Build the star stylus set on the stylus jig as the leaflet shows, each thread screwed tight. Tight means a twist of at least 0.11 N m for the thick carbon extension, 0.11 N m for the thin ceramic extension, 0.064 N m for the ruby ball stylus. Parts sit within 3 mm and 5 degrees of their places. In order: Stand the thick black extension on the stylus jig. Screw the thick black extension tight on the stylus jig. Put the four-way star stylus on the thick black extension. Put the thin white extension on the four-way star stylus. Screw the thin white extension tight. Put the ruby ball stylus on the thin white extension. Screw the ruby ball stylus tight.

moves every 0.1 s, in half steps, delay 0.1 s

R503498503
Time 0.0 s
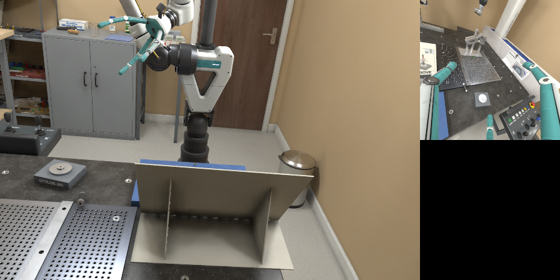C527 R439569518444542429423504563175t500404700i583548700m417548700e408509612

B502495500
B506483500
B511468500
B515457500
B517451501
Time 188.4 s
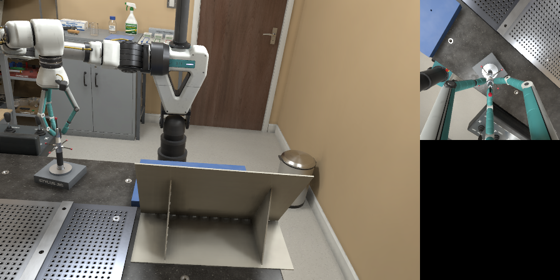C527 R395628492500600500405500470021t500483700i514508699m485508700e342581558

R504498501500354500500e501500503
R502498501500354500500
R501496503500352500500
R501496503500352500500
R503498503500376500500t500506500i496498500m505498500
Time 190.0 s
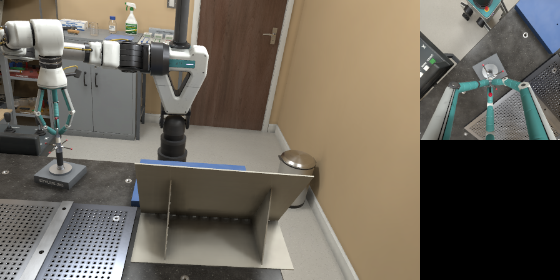C527 R395628492500600500533500406007t500491699i509505699m491505700e342582558

R503496503500606500500m510493496
R504496501500630500500
R504496501500640500500
R502496501500642500500t500510497i488494495m512492495
R501496503498644499500t500512496i487493494m513491494
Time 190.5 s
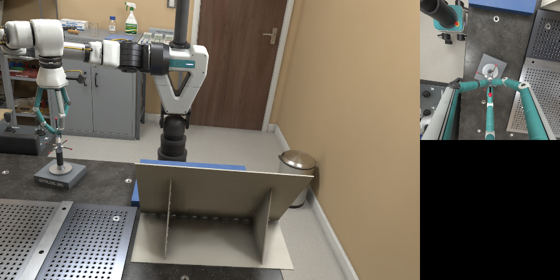C527 R395628492500600500459500409007t500491700i509505699m491505700e342581558

R501496503498644499500i486493494m514491494e498498510
R501496503500644500500
R501496503500644500500
R501496503500644500500
R501496503499644502500
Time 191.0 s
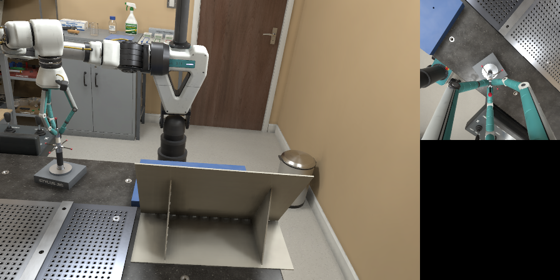C527 R395628492500600500401500486007t500491700i509505699m491505700e342581558

R503496503499644502500
R503496503500644500500
R501496503500644500500e500498504
R501496503500644500500
R501496503500622500500t500509497i489497496m508491496
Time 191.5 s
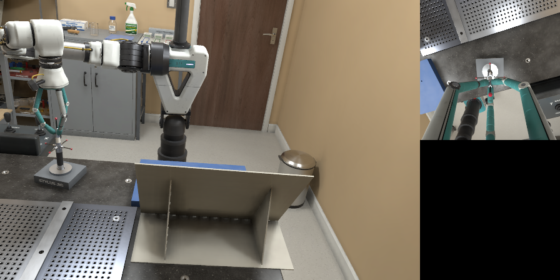C527 R395628492500600500428500569007t500491700i509504699m492506700e342581558

R501496503500578500500t500510496i487498495m509489495
Rt500509497i487500496m506489496
Ri487501496m506488496
Ri485500496m507487496
Rt500511496i483500495m508486495
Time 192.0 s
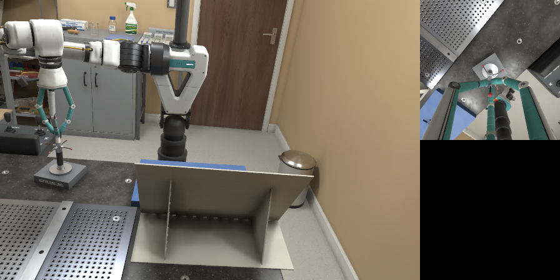C527 R395628491500600500474500596007t500491700i510503699m493507700e342581558

Rt500509497i487499496m507490496
Rt500503499i496500499m502496499
Rt500499500i501500500m500501500
Rt500499500i501501500m499501500
Rt500498500i502501500m498501500
Rt500498500i502502500m498501500
Rt500494500i505503500m495502500
Ri502503500m495501500
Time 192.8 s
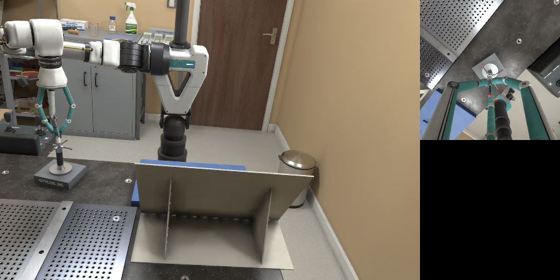C527 R395628492500600500474500597012t500488700i513504699m491509700e342581558

R503498503i501503500m496500500
Rm498499500
R503498503499496502500
R503498503499472502500
R503496503500442500500
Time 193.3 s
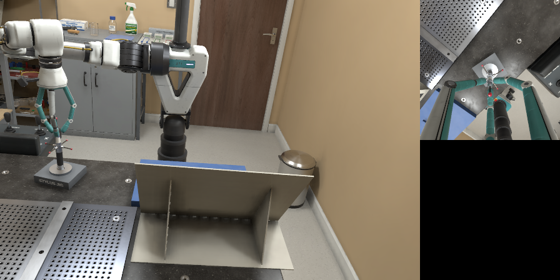C527 R395628492500600500474500596021t500483700i515508700m486509700e342581558

R501496503500420500500m500499500
R501496503500410500500
R500498504500406500500
R500498504500410500500e496502509
R501498503500434500500
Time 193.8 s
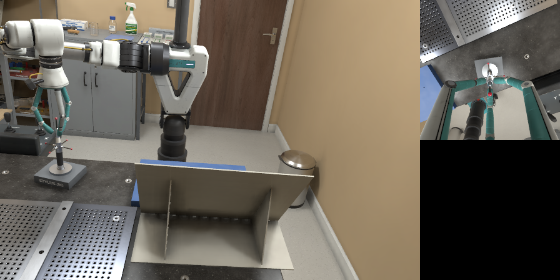C527 R395628492500600500430500572021t500483700i515508700m486508700e342581558

hold
hold
hold
R503496503
Rt500504500i497499500m503498500
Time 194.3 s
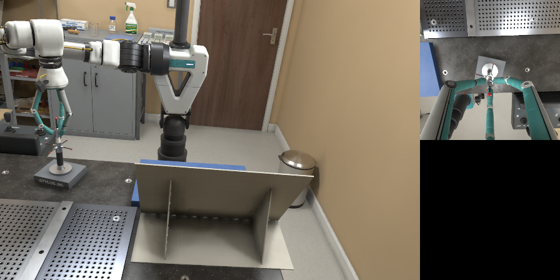C527 R395628492500600500413500549021t500483700i515508700m486508700e342581558

Rt500506500i495498500m505497500
Rt500506500m505497500
Rt500506500i496498500m505497500
Rt500501500i496497500m505497500
Rt500501499i499499500m502499499
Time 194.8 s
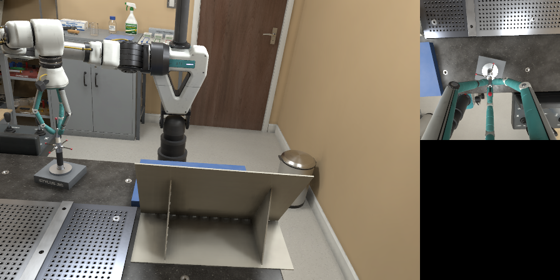C527 R395628492500600500413500549009t500489701i510506700m491505701e342581558

Rt500510496i489494496m512493495
Rt500520492i479488490m521488489
Rt500526489i471483484m529483484
hold
Rt500524490
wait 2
R501496503500510500500
R501496503500520500500
R501496503500526500500
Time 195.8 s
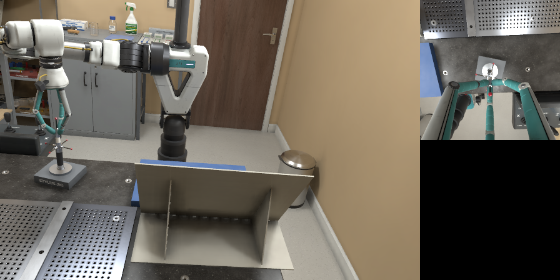C527 R395628492500600500414500551005t500491699i508505699m493504699e342581558

R501496503500530500500
R501496503498530499500
R501496503498532499500
R501496503500530500500
R501496503500530500500
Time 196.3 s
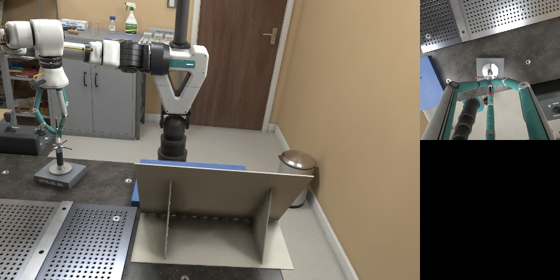C527 R395628492500600500425500566005t500491699i509504699m494505699e342581559

R501496503499532502500
R501496503499532502500t500523491i470486485m525480486
R501496503500532500500i469487485
R501496503500530500500
R499496502500532500500i467489485m523479486
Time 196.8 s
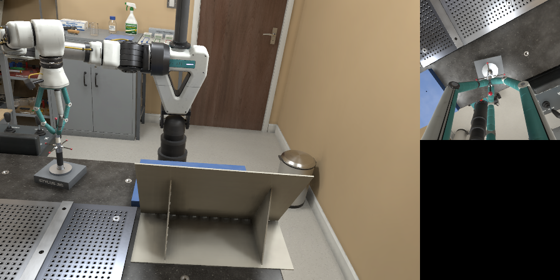C527 R395628492500600500443500582005t500491699i511502699m496506699e342581558

R499496502500532500500
R499496502500532500500i466491484m521478486
R499496502500532500500
R499496502500532500500i466492484m521477486
R499496502499532502500e500494504
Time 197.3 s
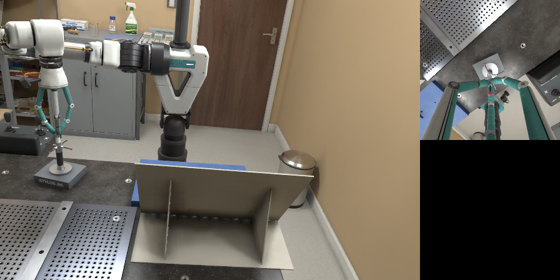C527 R395628492500600500461500592006t500491699i511502699m496506699e342581558

R499496502499532502500t501523491i465493484m520475486
R499496502499530502500
R499496502500522500500
Rt501517493i473494489m516481490
Rt500506498i491498497m505493497
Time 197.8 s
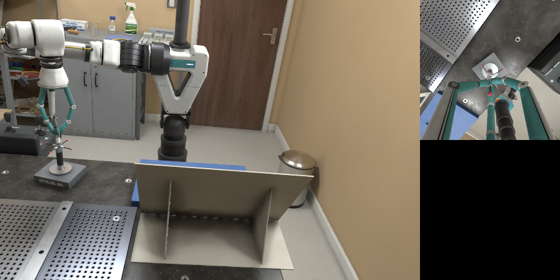C527 R396628492500600500480500598005t500491699i511502699m495506699e342580559

Rt500499500i501500500m499500500
Rt500499500i501501500m499500500
Rt500498500i501501500m499500500
Rt500498500i502502500m499500500
Rt500495500i504503500m494502500
